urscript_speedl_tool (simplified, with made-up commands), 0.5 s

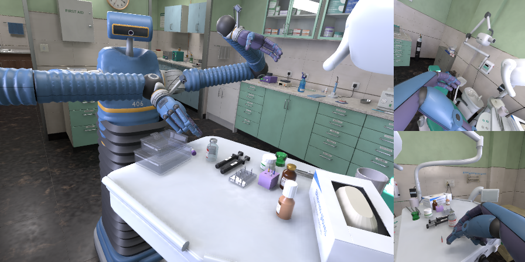R 22 261 665, 74 64 -21, -6 -25 -97, 3, tips 17 29 144, 15 60 142, 6 34 80, -9 31 70. L 256 24 958, 16 42 -89, -97 -10 -22, 116, tips 15 27 139, 23 -111 142, 6 -111 142, -11 -112 137. Camera 306, 3 36 93, 100 -8 0

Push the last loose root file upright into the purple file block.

right: speedl(in_tool([0.006, -0.009, 0.054, 0.00, 0.00, 0.00]), a=5)
right: rq_move(245)
right: set_thumb([0.000, 0.000, 0.000])
right: set_index([0.000, 0.000, 0.000])
right: set_middle([0.000, 0.000, 0.000])
right: set_ring([0.000, 0.000, 0.000])
left: speedl(in_tool([0.000, 0.000, 0.000, 0.00, 0.00, 0.00]), a=5)
left: rq_move(0)
left: set_thumb([0.000, 0.000, 0.000])
left: set_index([0.000, 0.000, 0.000])
left: set_middle([0.000, 0.000, 0.000])
left: set_ring([0.000, 0.000, 0.000])
